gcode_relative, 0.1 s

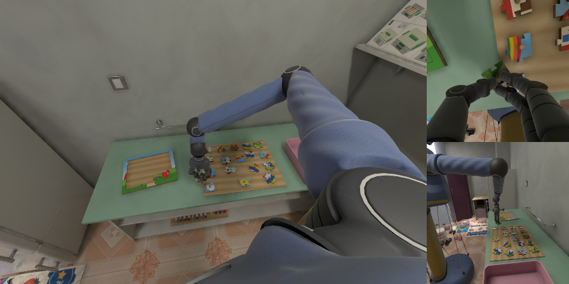R 618 -255 78, 1 0 -100, -58 -82 -1, 0, tips 0 -13 176, 15 12 178, -15 4 175. Base. Head -31 45. Camera 127 -49 900, 60 -36 -71, -51 -86 0

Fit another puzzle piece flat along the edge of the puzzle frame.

G91 G1 X12.8 Y18.0 Z0.9 A0.2 B0.3 C-7.4 S0.0
